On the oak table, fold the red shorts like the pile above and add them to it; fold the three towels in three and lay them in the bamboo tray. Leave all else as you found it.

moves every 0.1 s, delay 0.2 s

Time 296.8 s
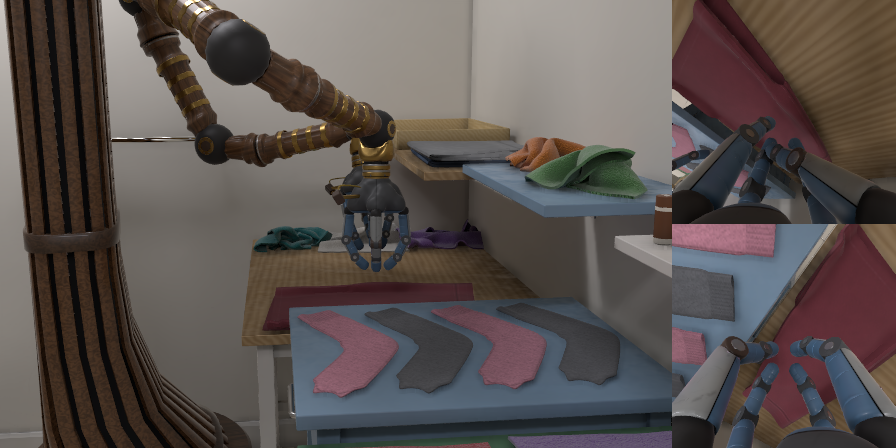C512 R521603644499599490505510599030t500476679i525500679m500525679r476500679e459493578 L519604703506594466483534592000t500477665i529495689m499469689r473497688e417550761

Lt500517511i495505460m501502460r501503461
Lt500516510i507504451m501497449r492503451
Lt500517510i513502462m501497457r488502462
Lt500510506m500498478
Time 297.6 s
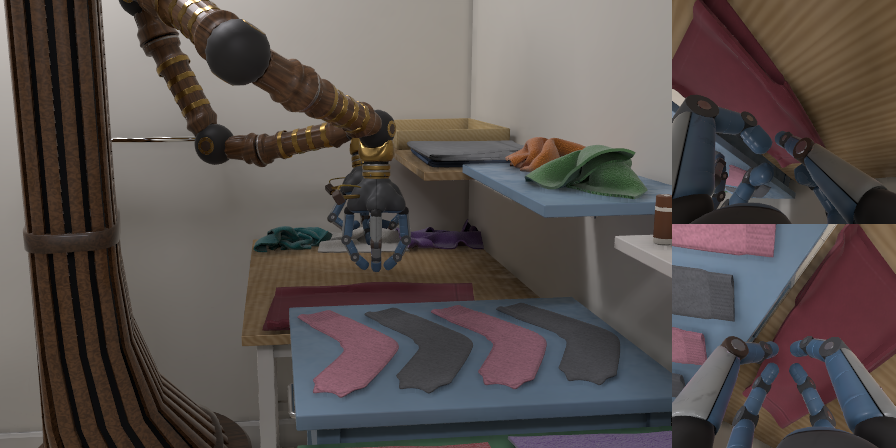C512 R521603644499599490505510599030t500476679i525500679m500525679r476500679e459493578 L519604703506594466483534592011t500497677i533500633m500466636r467500633e417550761

Lt500512504m500506502
Lt500512504m500506502
Lt500512503m500506502
Lt500512503m500506502
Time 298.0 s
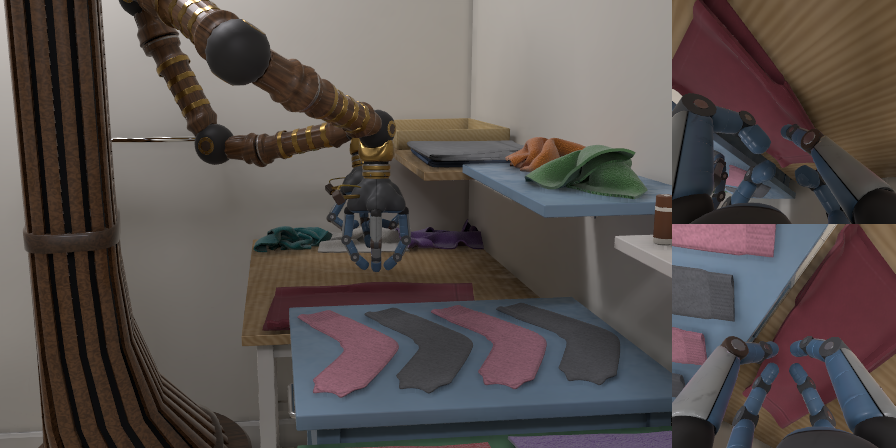C512 R521603644499599490505510599030t500476679i525500679m500525679r476500679e459493578 L519604703506594466483534592019t500511682i534500632m500472637r466500632e417550761

Lt500512502m500506501
Lt500512502m500505502
Lt500512502m500503503
Lt500512501m500501504
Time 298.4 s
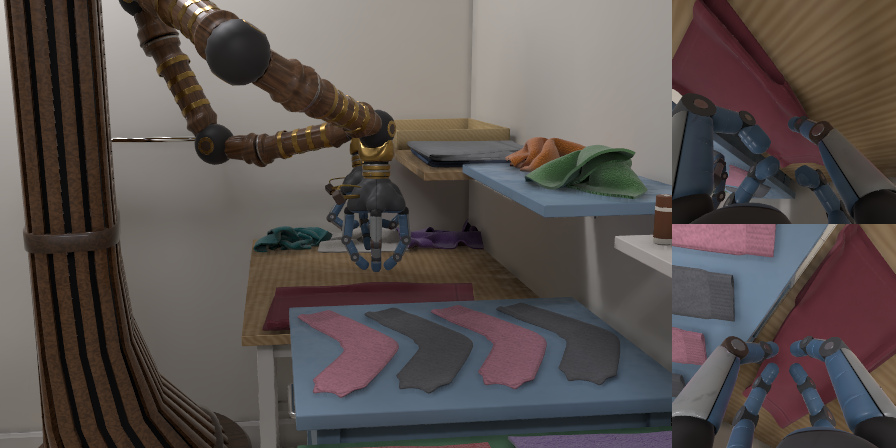C512 R521603644499599490505510599030t500476679i525500679m500525679r476500679e459493578 L519604703506594466483534592027t500526686i534500632m500479640r466500632e417550761

Lt500512501m500499504
Lt500512500m500499504
Lt500512500m500499504
Lt500512499m500499504
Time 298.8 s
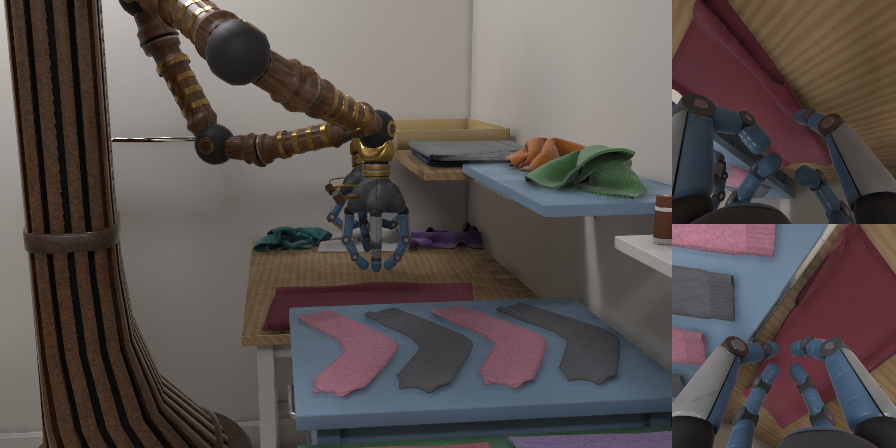C512 R521603644499599490505510599030t500476679i525500679m500525679r476500679e459493578 L519604703506594466483534592041t500541687i534500632m500480644r466500632e417550761

Rt500507500i500500503m500500502r499501502 Lt500512499m500499504
Rt500526496i503502507m500501505r497502506 Lt500509498m500498504
Rt500543487i503504507m499506509r493503508 Lt500503498m500498504
Rt500544481i505505507m499507508r494503508 Lt500498498m500498504
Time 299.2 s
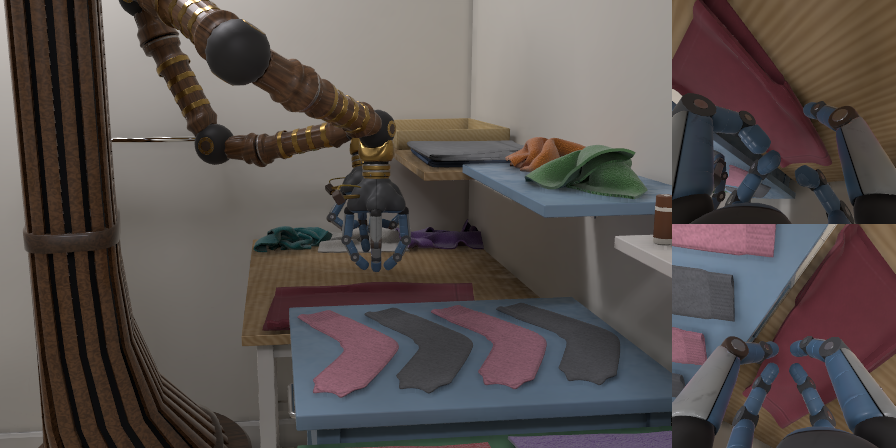C512 R521603644499599490505510599029t500477679i526500679m500525679r475500679e459493578 L519604703506594466483534592056t500555687i534500632m500479649r466500632e417550761

Ri505503505m499500504r495502505 Lt500494498m500498504
Ri500501502m500495500r501501502 Lt500494498m500498504
Rt500503498i496500499m500501501r504500500 Lt500494498m500498504
Rt500499501i493499495m500497497r506499496 Lt500495497m500498504
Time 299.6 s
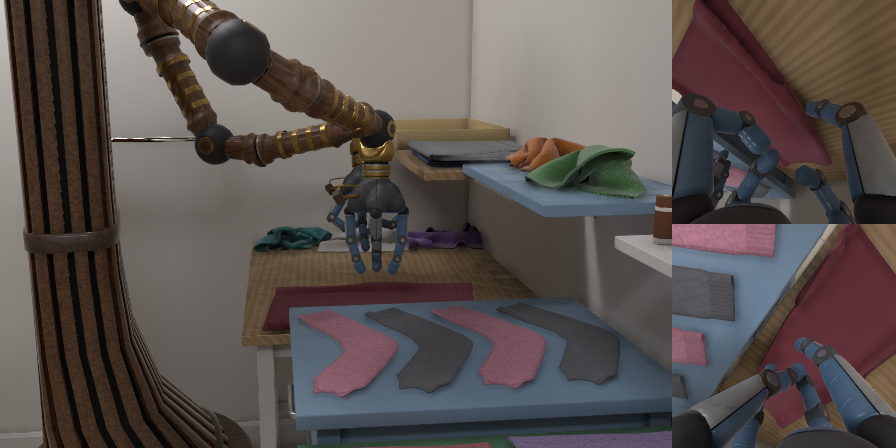C512 R521603644499599490505510599000t500525663i534505690m499533689r466504690e459493578 L519604703506594466483534592058t500554684i534500632m500477655r466500632e417550761

Rt500490507i494497482m500493483r507498482 Lt500495497m500498504
Rt500479514i500496461m501492459r501497460 Lt500495497m500498504
Rt500477515i506496452m501503449r495497451 Lt500494497m500498504
Rt500481512i512498466m501504457r488498466 Lt500495497m500497504
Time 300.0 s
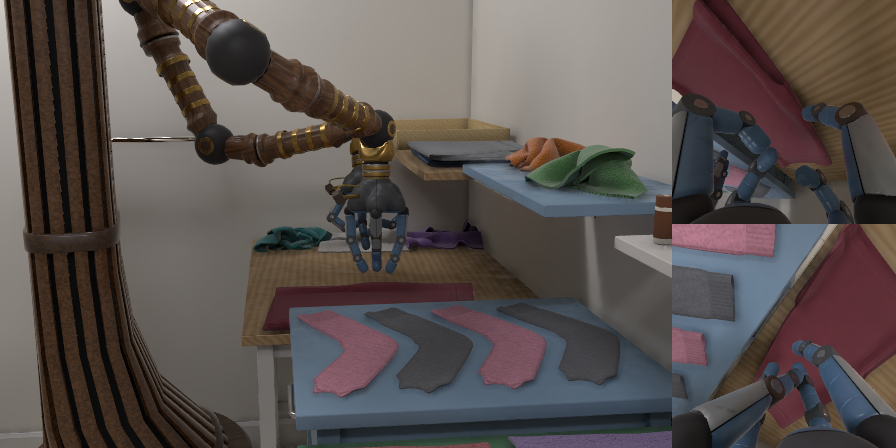C512 R521603644499599490505510599000t500522665i522503678m499528681r478502679e459493578 L519604703506594466483534592054t500547680i534500632m500474660r466500632e417550761

Rt500489505i510499485m500505476 Lm500497504
Rt500496502i506500497m500505494r494500497 Lm500497504
Rt500498501i504500496m500503498r496500496 Lm500497504
Rt500489504i502500496m500494502r498500496 Lm500497504
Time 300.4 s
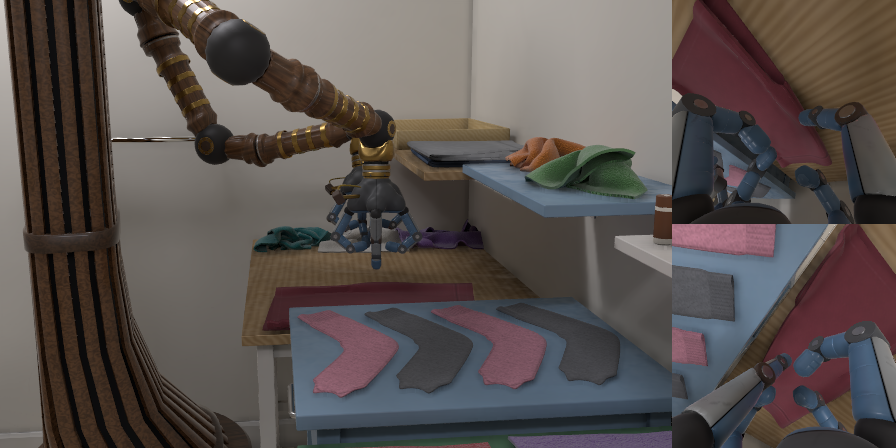C512 R521603644499599490505510599012t500501678i532500636m500532633r468500637e459493578 L519604703506594466483534592051t500541677i534500632m500471665r466500632e417550761

Rt500488504m500494502 Lm500497504
Rt500488504 Lm500496504
Rt500488503m500494502 Lm500496504
Rt500488503m500494502 Lm500496503
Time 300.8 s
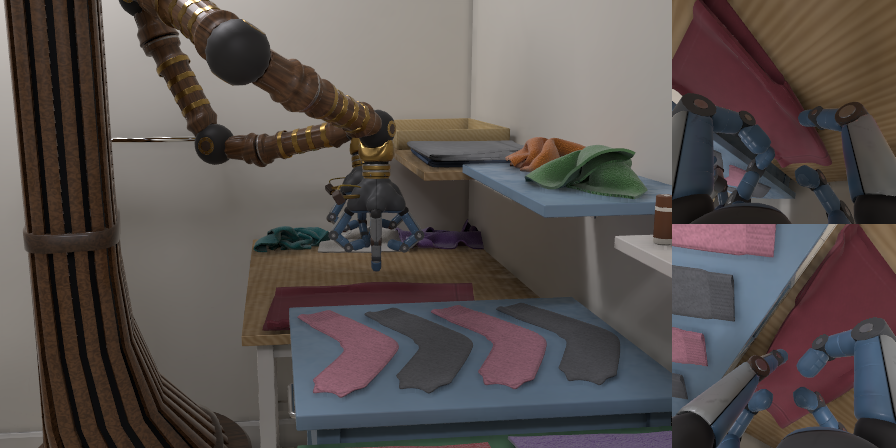C512 R521603644499599490505510599019t500490683i534500632m500529635r466500633e459493578 L519604703506594466483534592055t500541677i534500632m500466670r466500632e417550761

Rt500488503m500494501 Lm500496503
Rt500488502m500494501 Lm500496503
Rt500488502m500495502 Lm500496503
Rt500488501m500497503 Lm500496503
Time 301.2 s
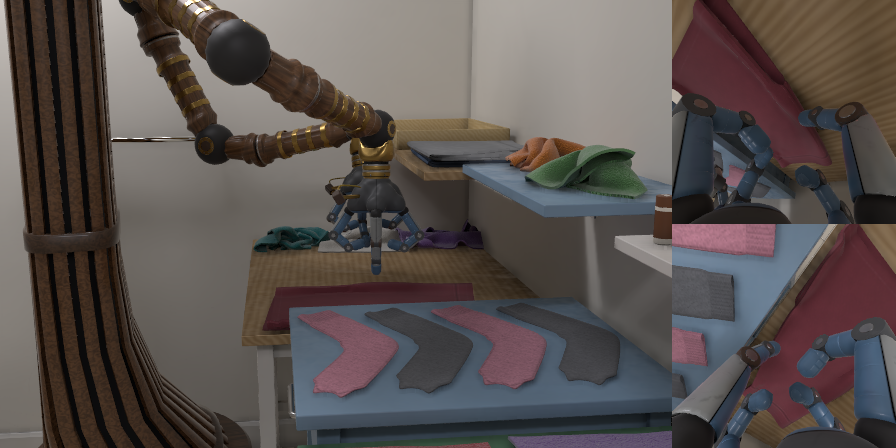C512 R521603644499599490505510599027t500477686i534500632m500523637r466500633e459493578 L519604703506594466483534592059t500541677i534500632m500462674r466500632e417550761

Rt500488501m500499504 Lm500496503
Rt500488500m500500504
Rt500488500m500501504
Rt500488500m500501504 Lm500499501
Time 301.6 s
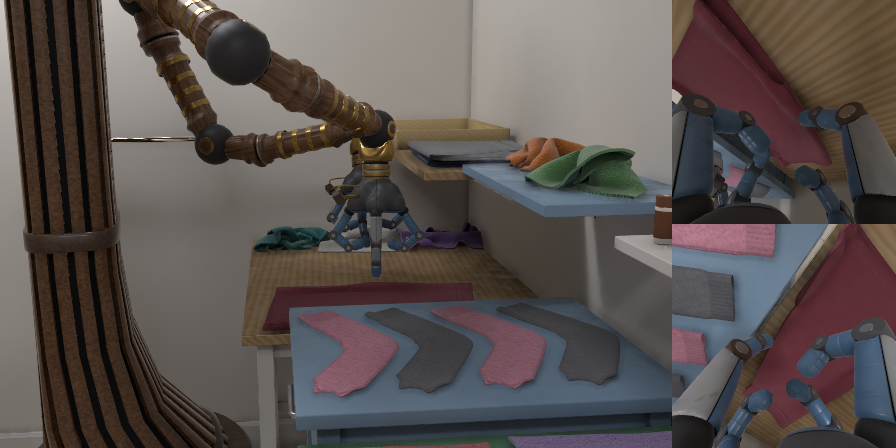C512 R521603644499599490505510599039t500460688i534500632m500519641r466500633e459493578 L519604703506594466483534592065t500541677i534500632m500457678r466500632e417550761

R499499501500499500500t500488499m500501504 L499499500500499500500
R499500501499493501500t500488499m500501504 L499499500499494503500
R499500501499486503500t500492498m500501504 L499500501499488505500
R499500501498483503500t500498498m500501504 L499500501499485506500
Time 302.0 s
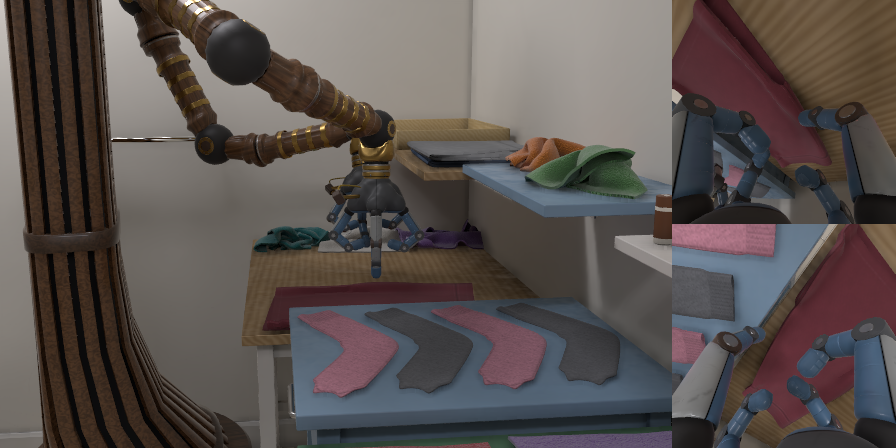C512 R521603644499599490503510599056t500445687i534500632m500520646r466500633e460493578 L519604703506594467481534592067t500541677i534500632m500455679r466500632e417550761

R498500501498483503500t500503498m500502504 L498501500498485506500
R498500501498483503500t500506498m500502504 L499501501498485506500
R498501501499483504500t500506498m500502504 L499502501498486506500
R498502502499483504500t500506498m500502504e514492508 L499502501498486506500
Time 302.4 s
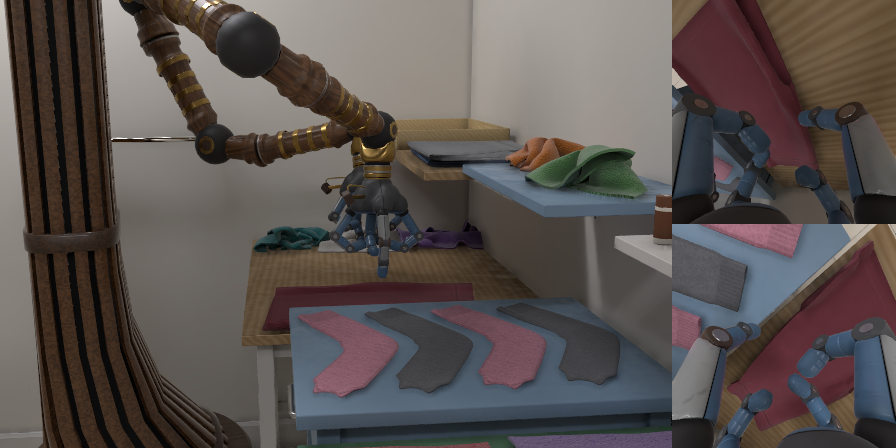C512 R521603644497599487478512597060t500442685i534500632m500522651r466500633e465489580 L519605703505594466458533585067t500541677i534500632m500455679r466500632e417550760

R498502502498483503500t500506498m500502504 L499503501499485506500
R498502502498483503500t500506497m500502504 L499503500499485506500
R498503502498484503500t500505497m500502504 L499504500498485506500
R498504501498484503500t500505497m500502504 L500504501498485506500
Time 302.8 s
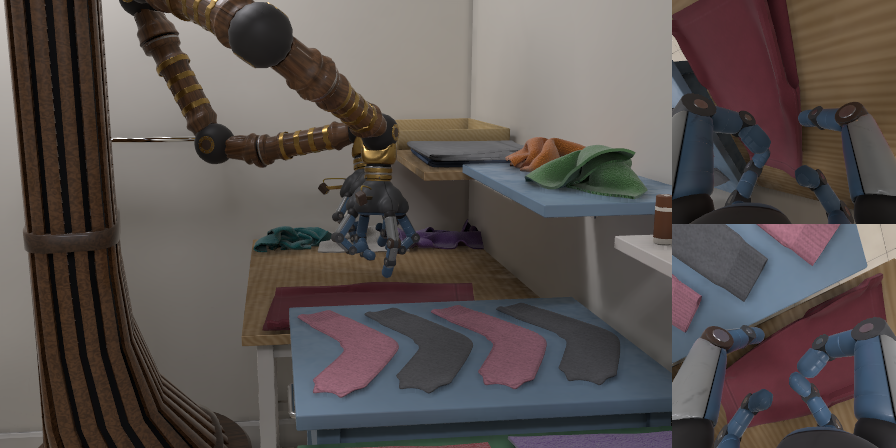C512 R520605645496599483452513587055t500450682i534500632m500524656r466500633e470485583 L519606703504593465437530572067t500541677i534500632m500455679r466500632e417549759

R498504502499483503500t500505497m500502504 L500505501499486506500
R498504502499483504500t500504497m500502504 L499505500499486505500
R498505502498483504500m500503504 L499506500498485505500
R498505503498483503500m500503504 L499506501498485506500
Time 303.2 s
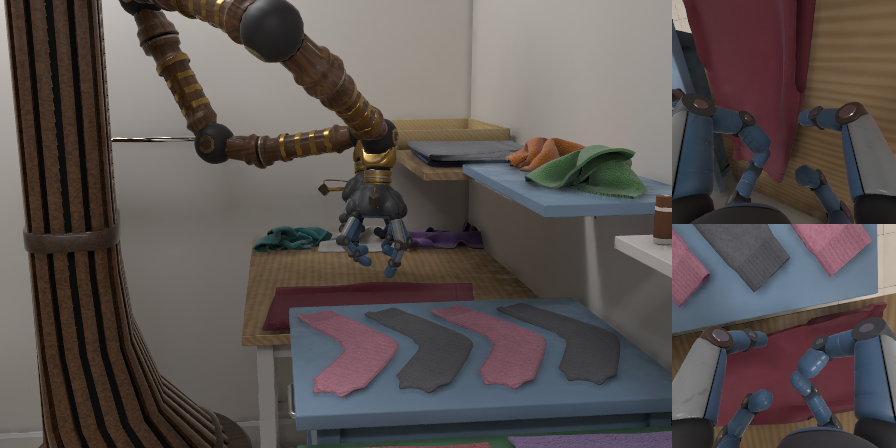C512 R520606645496598481434512574051t500456679i534500632m500527660r466500633e473484585 L520608703503593464422525557067t500541677i534500632m500455679r466500632e417549758

R498505502499483503500m500503504 L499506501499485506500
R498505501499483503500m500503504e511494509 L500506501499485506500
R498506501498483503500t500500501m500503504 L499507501498486506500
R498507502498483503500m500503504 L499507500498486506500e501498494
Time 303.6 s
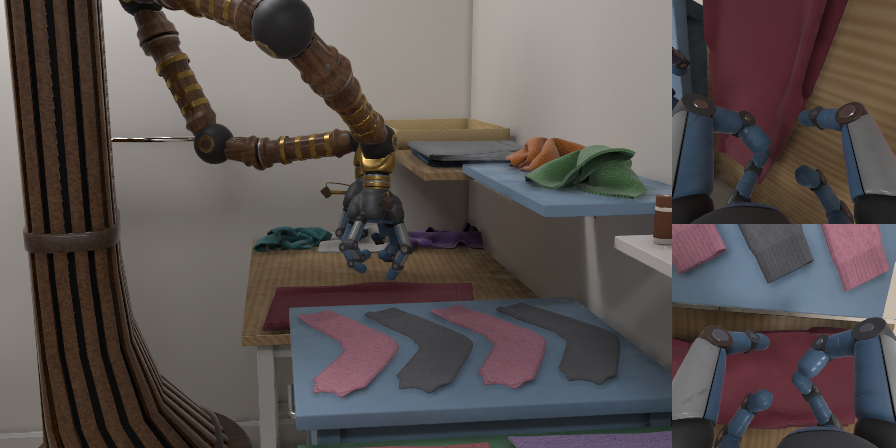C512 R520610645495597477414508551053t500458677i534500632m500531666r466500633e479481589 L520612703503593462408517534067t500541677i534500632m500455679r466500632e416549757

R498507502498484503500m500504504 L499508500498485506500
R498506502499483503500m500504504 L499507500499485505500
R498507502499483503500m500504503 L499508501499485505500
R498507501498483503500m500504503e503508507 L499508501499485506500
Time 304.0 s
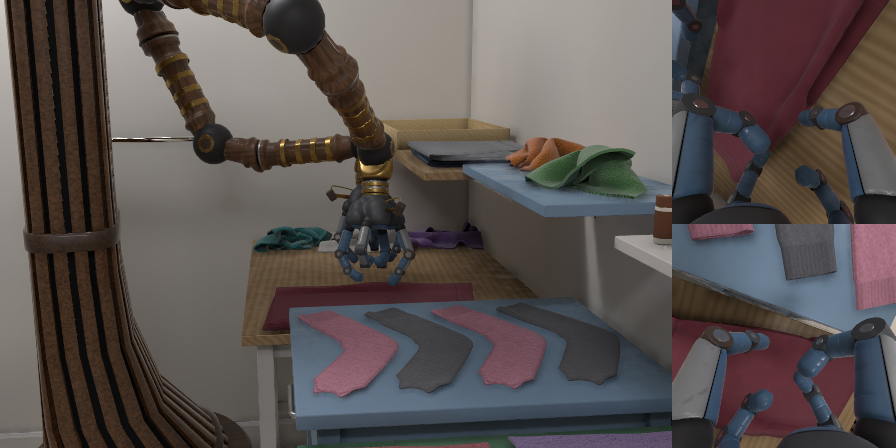C512 R519613646497596473404505527057t500458678i534500632m500535671r466500633e483480594 L520615702503592460401509512067t500541677i534500632m500455679r466500632e416549756

R498508501498484503500m500504503e497515503 L500509500498487506500
R499513501499491502500m500504503e496517504 L501511498499492503500
R500518501m500504503e497517506 L500514496
R501521501m500504503e493524505 L500517493
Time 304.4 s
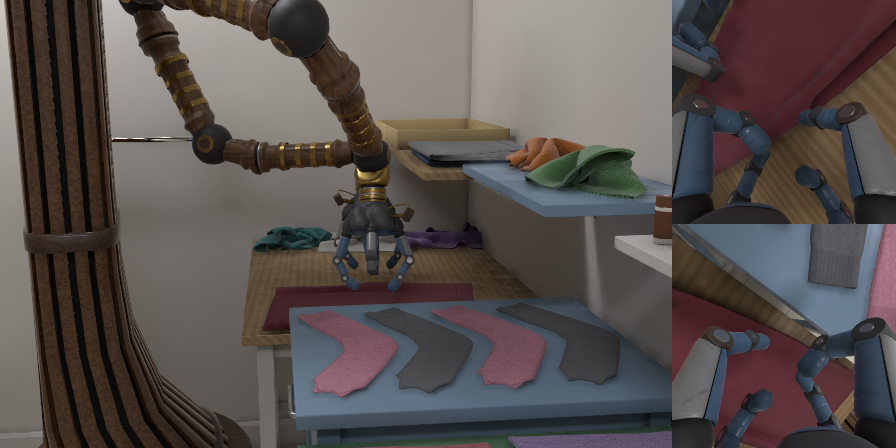C512 R519617646499596471400500503062t500458678i534500632m500540675r466500633e483485596 L520620702503591459400500492067t500541677i534500632m500455679r466500632e416549755

R501523501500500499500e488530503 L501518491
R500519500e491524504 L501514492
R500513500 L500510494
R500506501 L499505497
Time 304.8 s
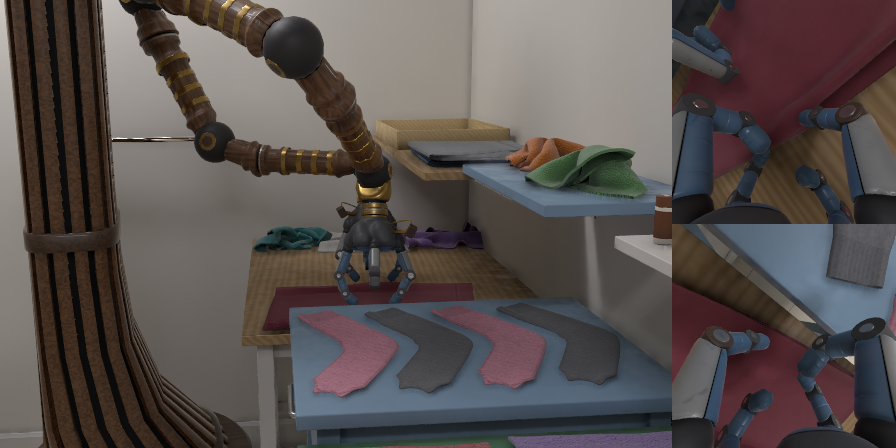C512 R520627646499596471400499502067t500458678i534500632m500544679r466500633e479495597 L521628699503591460400500491067t500541677i534500632m500455679r466500632e419547753

hold
hold
hold
hold
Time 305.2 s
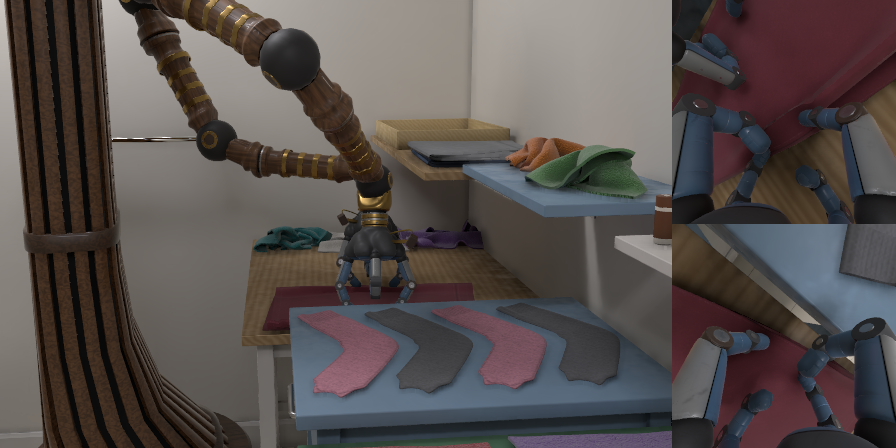C512 R520630646499596471400500502067t500458678i534500632m500544679r466500633e479496598 L521630698504591460400500491066t500541677i534500632m500455679r466500632e419547753

R499500501 L499500500
R499501501500500501500 L499502499500502499500
R499502501 L499502499
R500502500500500501500 L499502499500502499500
R499502500 L499503498500503499500
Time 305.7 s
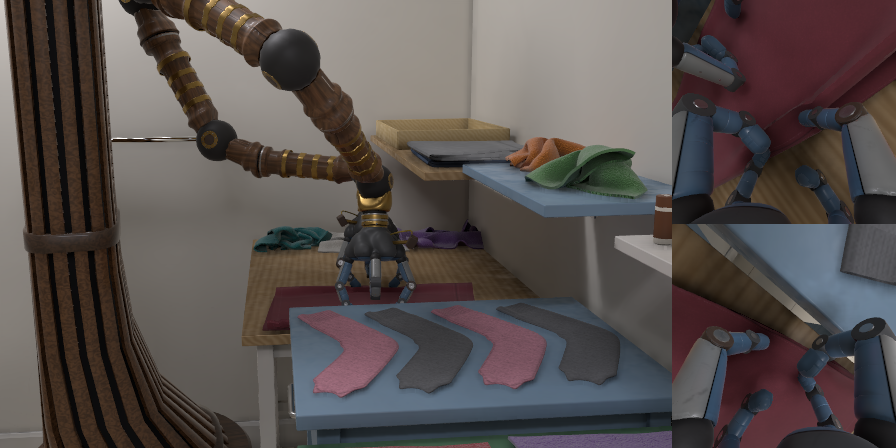C512 R520630646498596471400499502067t500458678i534500632m500544679r466500633e479497599 L521630697504592460400501493066t500541677i534500632m500455679r466500632e419547753

R499502500500500501500 L499503498500502499500
L499502499500501499500
L499501500
hold
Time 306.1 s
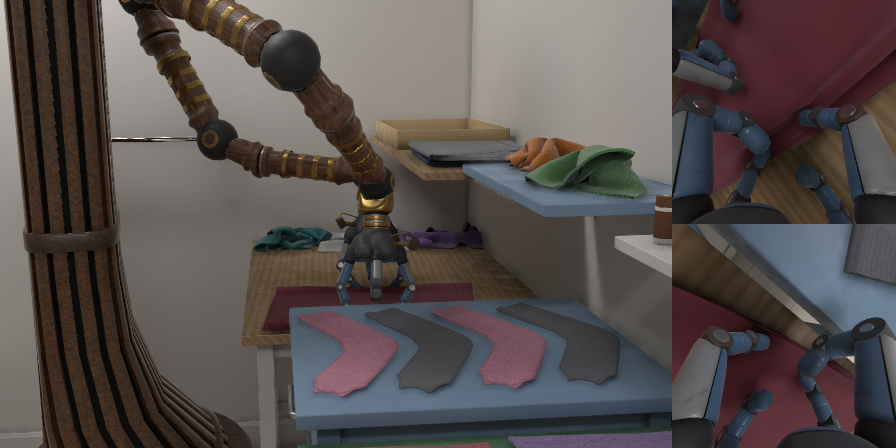C512 R521631646497596471400498502066t500459677i534500632m500544679r466500633e479497599 L522631696504591460400503495065t500541677i534500632m500456679r466500632e420546753

hold
Lt500490502m500506501
hold
Lt500489501m500506501
Lt500490499m500506501
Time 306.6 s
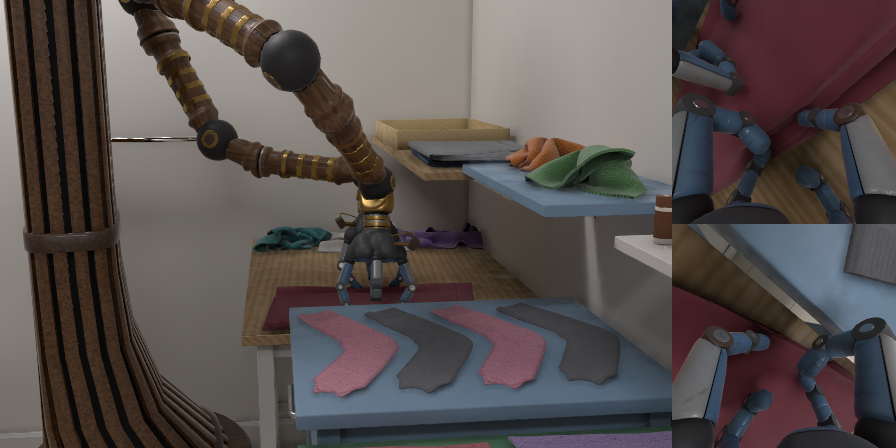C512 R521631646497596471400498502066t500459677i534500632m500545679r466500633e479497599 L522631696504591460400503496056t500535678i534500632m500459679r466500632e420546753

Lm499507500
Lm499508500
Lm499509499
Lm499508499
